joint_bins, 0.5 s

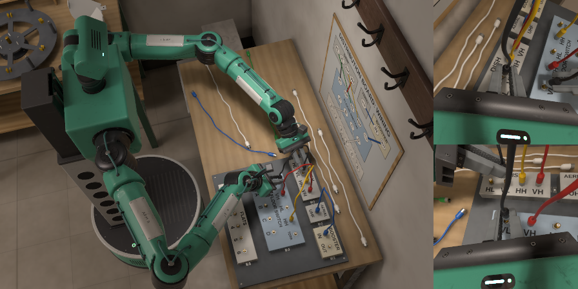R joints 97 77 -112 125 43 -41 56, 589 -342 70, 73 19 -66, 26 -97 0, 13. L joints 86 -11 -97 52 106 -36 -20, 687 -315 76, 19 -72 -66, -96 -26 1, 13. Torso joints 603. Base. Camera 348 -995 1542, 4 50 -87, 97 -22 -9

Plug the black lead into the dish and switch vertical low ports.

128 128 128 128 128 128 128 0 128 128 128 128 128 128 128 0 128 128 128 128
